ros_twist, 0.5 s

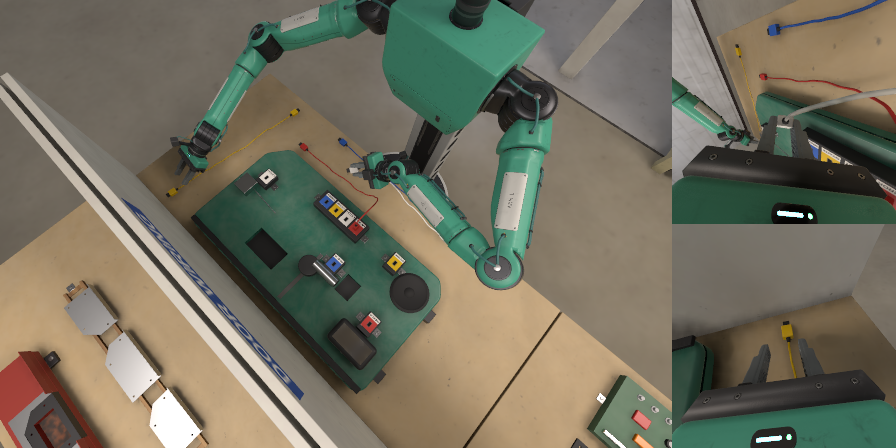R 799 -520 63, 80 -8 -59, -10 -100 1, 42. L 356 -47 160, 17 -73 -66, 29 68 -67, 21. Base. Camera 788 293 1145, -23 -24 -94, -71 71 0

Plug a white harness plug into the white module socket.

right_twist: {linear: {x: 0.000, y: 0.000, z: 0.000}, angular: {x: 0.00, y: 0.00, z: 0.00}}
right_gripper: {position: 0.042}
left_twist: {linear: {x: 0.092, y: 0.067, z: 0.044}, angular: {x: -0.02, y: 0.94, z: 0.94}}
left_gripper: {position: 0.000}
cmd_vel: {linear: {x: 0.000, y: 0.000}, angular: {z: 0.000}}
